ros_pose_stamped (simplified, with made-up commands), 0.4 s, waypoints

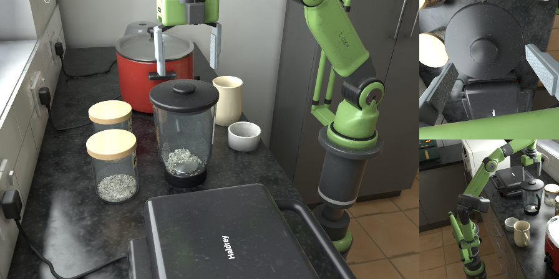R 461 50 275, 0 0 -100, -99 -17 0, 104. Camera 599 782 547, -21 -83 -52, -97 23 2
pose: {position: {x: 0.4612, y: 0.0499, z: 0.2754}, orientation: {x: -0.765, y: 0.644, z: 0.000, w: 0.002}}
gripper: {position: 0.1040}

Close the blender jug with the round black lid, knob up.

pose: {position: {x: 0.4365, y: 0.0468, z: 0.3087}, orientation: {x: -0.765, y: 0.644, z: 0.001, w: 0.001}}
